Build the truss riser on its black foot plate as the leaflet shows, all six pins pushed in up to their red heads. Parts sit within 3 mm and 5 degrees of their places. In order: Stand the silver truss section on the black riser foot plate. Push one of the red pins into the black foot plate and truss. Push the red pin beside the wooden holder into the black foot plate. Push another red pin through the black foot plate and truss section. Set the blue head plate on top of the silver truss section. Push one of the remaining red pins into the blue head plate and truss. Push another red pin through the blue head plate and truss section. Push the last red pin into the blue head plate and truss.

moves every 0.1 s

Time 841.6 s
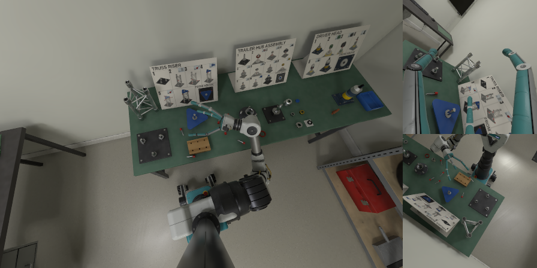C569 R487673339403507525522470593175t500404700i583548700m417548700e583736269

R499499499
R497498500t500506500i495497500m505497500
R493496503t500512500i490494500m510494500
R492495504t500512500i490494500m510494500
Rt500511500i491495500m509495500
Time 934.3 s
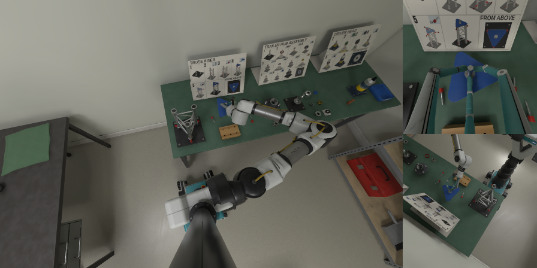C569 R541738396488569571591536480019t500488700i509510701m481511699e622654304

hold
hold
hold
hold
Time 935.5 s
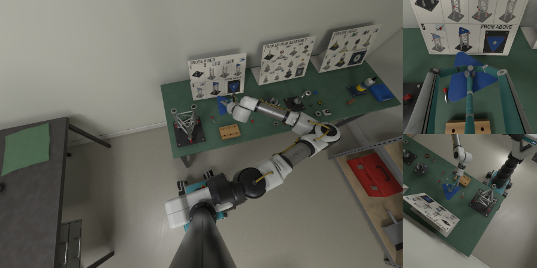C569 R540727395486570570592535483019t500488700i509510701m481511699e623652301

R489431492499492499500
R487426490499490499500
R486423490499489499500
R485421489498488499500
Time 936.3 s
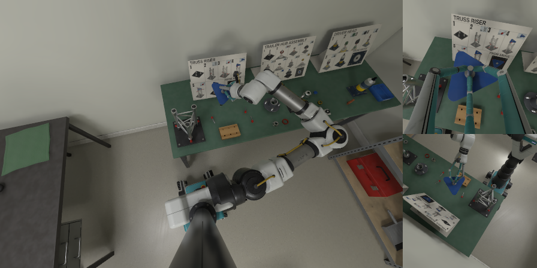C569 R530681389473572564594533504019t500488700i509510701m481511699e625647298

R473440481500489499500e492481510
R465451477500488500500e491480512
R459460473500488500500
R451472467500488500500
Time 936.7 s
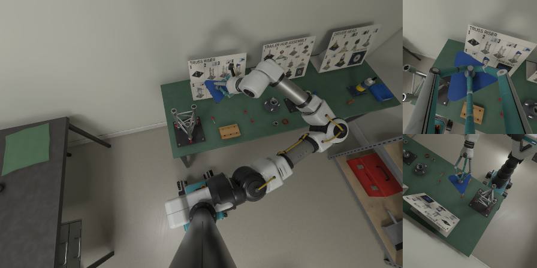C569 R519666382465572560593533516019t500488700i509510701m481511699e621640304

R445482463501489500500
R439491460501489500500
R437495459502489500500e478481525
R437498458501488501500e476480524
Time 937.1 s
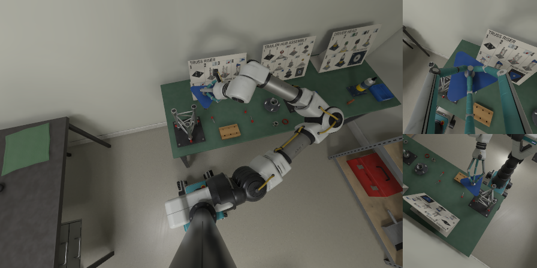C569 R500663370458572556591532527019t500488700i509510701m481511699e614634312

R438500459501489501500
R443503462501490501500
R449506466502491501500
R458510472502492501500
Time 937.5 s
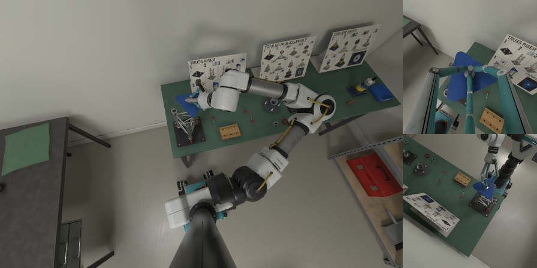C569 R482665359452571552587532537019t500488700i509510701m481511699e605627321

R467513476501494501500
R477515483501495501500e489499508
R484515488
R491513492
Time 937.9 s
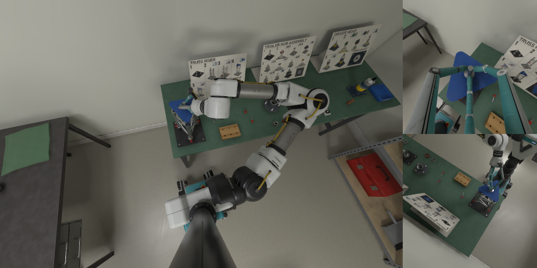C569 R474670354449570550585532542019t500488700i509510701m481511699e599625326

R495508495500499500500
R498505497
hold
hold
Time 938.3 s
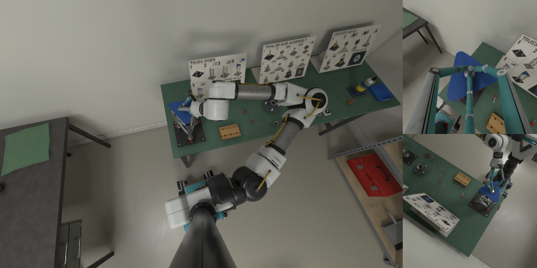C569 R473672354449570550585532542019t500488700i509510701m481511699e598626327

hold
hold
hold
hold
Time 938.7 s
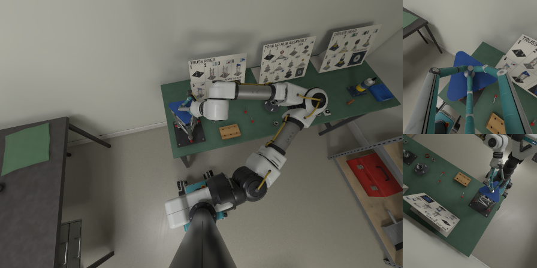C569 R473672354449570550585532542019t500488700i509510701m481511699e598626327

R499499498501500500500
R500501497502499499500
R500503497503499499500
R500505497503499499500
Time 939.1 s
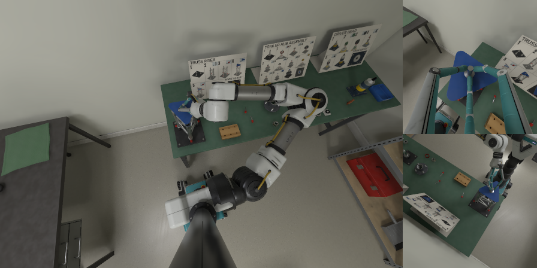C569 R474673353449569551585531543019t500488700i509510701m481511699e598626327

R500506498502499499500
R499506498
R499506498
R499506498
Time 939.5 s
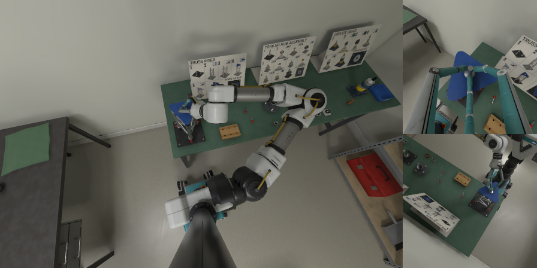C569 R474676353449569551585530544019t500488700i509510701m481511699e598627327

R499506498
R499506498
R499506498
R499506498
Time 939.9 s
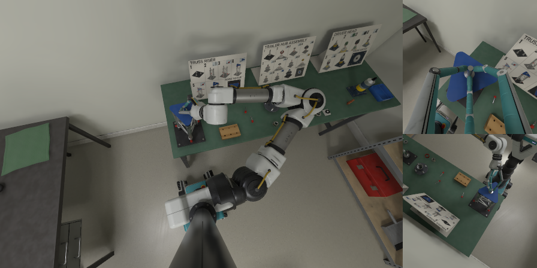C569 R474678353449569551585530544019t500488700i509510701m481511699e598628328

R500506498
R500506498
R500506498
R499506498
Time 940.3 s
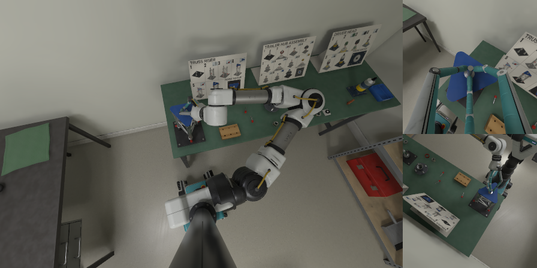C569 R474681353449569551585530544019t500488700i509510701m481511699e598629328

R499506498
R499506498
R499505498
hold
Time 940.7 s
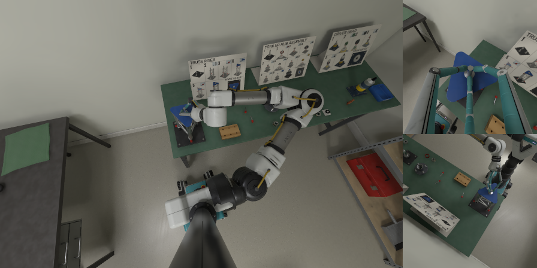C569 R474683354449569551584530544019t500488700i509510701m481511699e598630328

hold
hold
R499502499t500499500i499496499
Rt500499500i499499500
Ri500501500
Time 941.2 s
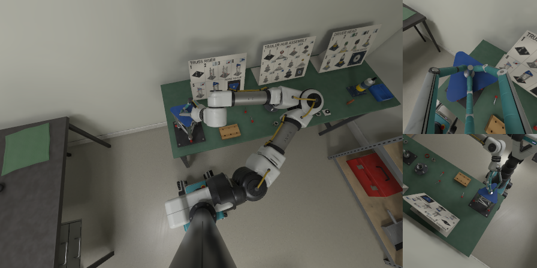C569 R474683354449569551584530544021t500486700i510509701m481511699e598630329

Ri500501500m499501500
R499499498t500499500i501501500m498501500
Rt500498500i502501500m497502500
Rt500493499i506502499m495503500
Rt500488499i512504499m491505500
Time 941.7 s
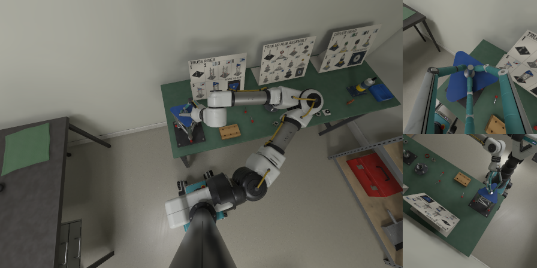C569 R474683354449569551584530544027t500483700i513512701m477513699e598630329

Rt500491500i511503499m493504500
Ri507501499m497502500
R499498498m501499500
R500496497i500499500
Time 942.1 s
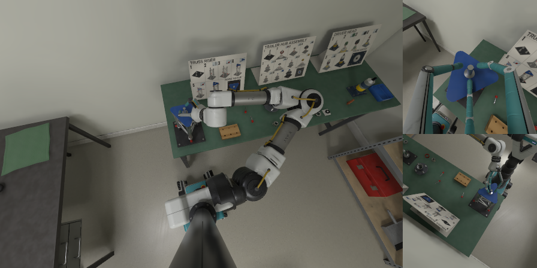C569 R474683354449569551585530544044t500474700i523514699m472516699e598630329

R503493495m502499500
R507487490m502499500
R511481486m503499500
R515475483m504498501e519494481
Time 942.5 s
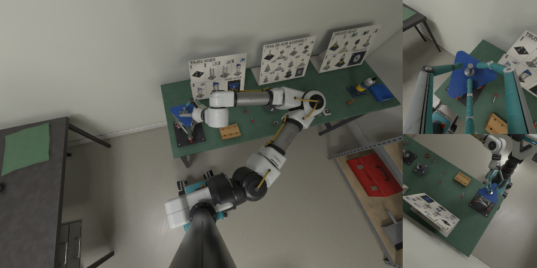C569 R476680351449569551584530544042t500474700i523513700m474515699e600630327

R516473481
R515476483m502499500
R510482487
R506489492
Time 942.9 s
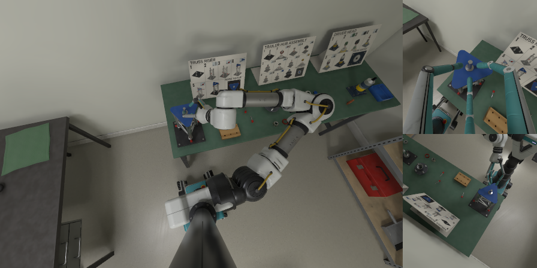C569 R481673347449569551584530544040t500474700i523513700m477513700e604627322

hold
hold
hold
hold
R502496499499502499500t500504500i497498500m502499500
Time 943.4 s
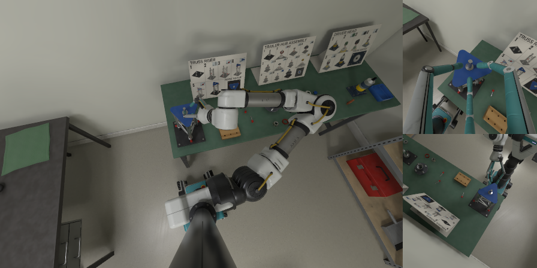C569 R481672346449569551584530544040t500474700i523513700m477513699e605627321

R507493500498504499500t500506500i495497500m504498500
R517489508497510496500
R526489520495516494500t500503499i497498499m503498499
R535491534493522494500t500501500i499499500m502499500
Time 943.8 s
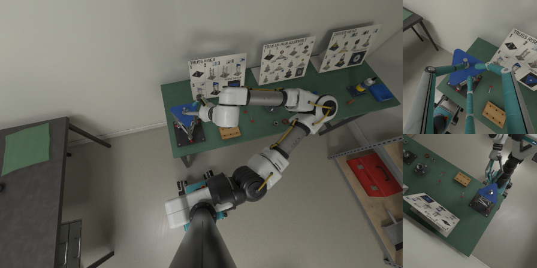C569 R486670349455572553589528536029t500480700i518510699m481511699e605626321

R539496544491526495500e503499495
R541505548489529498500t500499500
R540514548487530501500
R535527543484531504500
